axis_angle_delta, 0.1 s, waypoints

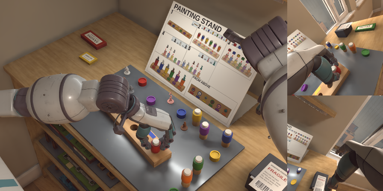R 705 -207 400, 12 1 -99, 99 -10 12, 119, tips 21 -14 152, 30 130 154, 6 130 155. L 557 61 73, 3 0 -100, -87 50 -2, 23, tips 22 -35 153, 34 -79 155, 9 -79 154. Camera 55 -473 997, 46 55 -70, 76 -64 0

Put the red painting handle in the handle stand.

right position: 0.1 0.0 -0.1; rotation: 0.07 0.03 1.00 0.5; thumb: 0.0 0.0 0.0; index: 0.0 0.0 0.0
left position: 0.0 0.0 0.1; rotation: -0.02 1.00 0.01 0.4; gripper: 0.9; thumb: 0.1 -1.1 -0.2; index: -0.1 0.6 -0.1; middle: -0.1 0.6 -0.2
